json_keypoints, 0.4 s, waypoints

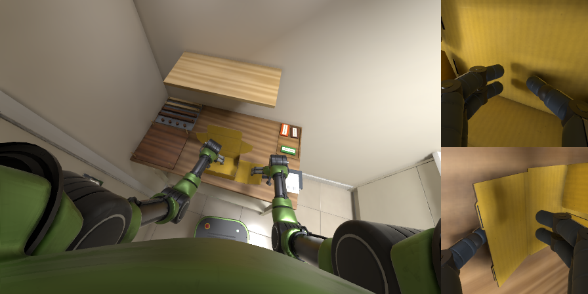R 450 -170 35, 6 52 -85, 10 85 52, 50, tips 0 -34 145, 12 33 147, -12 32 147. L 510 79 28, 9 -39 -92, 17 91 -37, 26, tips 0 23 145, 12 -20 146, -12 -21 147. Base. Head 8 61. Camera 94 8 981, 48 7 -87, 14 -99 0
{"right": {"points": [442.6, -232.6, 137.7, 446.3, -200.0, 17.1, 453.3, -141.0, 53.4], "thumb": [0.0, -34.1, 145.4], "index": [11.5, 32.9, 146.7], "middle": [-11.5, 32.4, 146.9]}, "left": {"points": [500.2, 126.1, 138.1, 514.3, 100.3, 19.5, 506.6, 57.9, 36.9], "thumb": [0.0, 23.0, 145.5], "index": [11.5, -20.5, 146.1], "middle": [-11.5, -20.7, 146.8]}, "base": [0.0, 0.0, 0.000], "head": [0.137, 1.065]}

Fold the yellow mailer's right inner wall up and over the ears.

{"right": {"points": [446.9, -186.5, 152.7, 452.2, -156.9, 31.3, 458.8, -96.6, 66.6], "index": [11.5, 33.0, 146.6], "middle": [-11.5, 32.5, 146.8]}, "left": {"points": [498.9, 127.7, 127.5, 513.6, 108.7, 5.5, 502.9, 49.7, 30.8], "thumb": [0.0, 40.6, 148.7], "index": [11.5, -20.6, 146.1], "middle": [-11.5, -20.7, 146.4]}, "base": [-0.1, 0.0, 0.000]}
